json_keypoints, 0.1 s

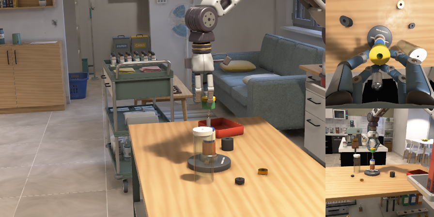R 810 307 217, 0 0 -100, 5 100 0, 34, tips 19 -25 146, 18 25 147, -18 7 143, -18 -7 143. Camera 1114 1885 572, -11 -97 -23, -99 12 -3
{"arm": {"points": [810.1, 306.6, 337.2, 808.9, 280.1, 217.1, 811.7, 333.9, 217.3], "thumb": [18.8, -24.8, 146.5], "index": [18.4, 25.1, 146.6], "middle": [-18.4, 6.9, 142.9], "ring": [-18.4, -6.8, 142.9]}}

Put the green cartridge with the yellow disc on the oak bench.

{"arm": {"points": [812.8, 305.6, 370.2, 811.8, 286.4, 250.1, 814.1, 325.6, 250.3], "thumb": [18.8, -14.6, 143.6], "index": [18.4, 10.5, 142.4], "middle": [-18.4, 5.3, 141.4], "ring": [-18.4, -5.2, 141.4]}}
